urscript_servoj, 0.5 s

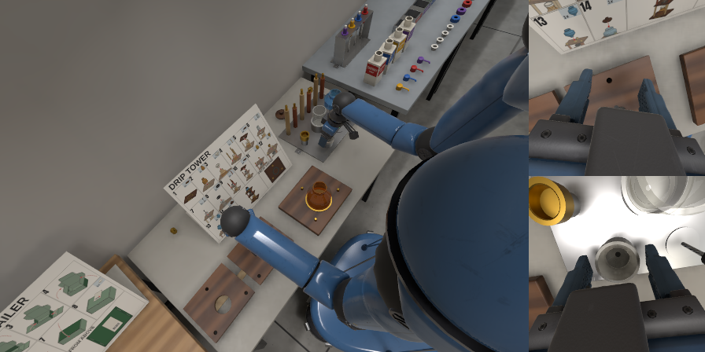R joints 12 4 78 3 -70 -13, 488 -295 40, 21 0 -98, 0 -100 0, 69. L joints 4 -3 100 11 -81 -34, 485 202 131, 29 -17 -94, -50 -87 0, 61. Torso joints 763. Base. Camera 144 336 988, 40 -31 -86, -76 -63 -12
servoj([0.2161, 0.0631, 1.3690, 0.0468, -1.2247, -0.2324]) # right
rq_move(68) # right
servoj([0.0723, -0.0456, 1.7521, 0.1959, -1.4180, -0.5928]) # left
rq_move(91) # left
set_torso([0.763])
set_base([0.000, 0.000, 0.0000])

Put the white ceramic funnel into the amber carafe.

servoj([0.2161, 0.0619, 1.3687, 0.0470, -1.2238, -0.2323]) # right
rq_move(128) # right
set_base([0.000, 0.000, -0.0002])
